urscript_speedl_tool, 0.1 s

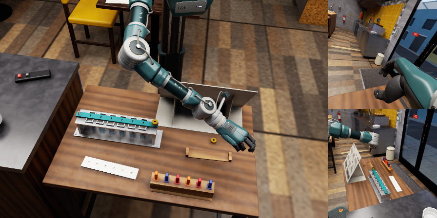R 344 924 633, 48 88 -6, 63 -39 -68, 42, tips 15 19 124, 24 75 125, 7 76 126, -10 40 66, -21 39 59. Base. Camera 1099, 3 75 66, 100 -4 0

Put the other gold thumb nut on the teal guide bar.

speedl(in_tool([0.052, -0.079, 0.070, 0.47, -0.11, -1.33]), a=5)
rq_move(144)
set_thumb([0.000, 0.000, 0.000])
set_index([0.000, 0.000, 0.000])
set_middle([0.000, 0.000, 0.000])
set_ring([0.000, 0.000, 0.000])
set_little([0.000, 0.000, 0.000])
set_base([0.000, 0.000, 0.00])
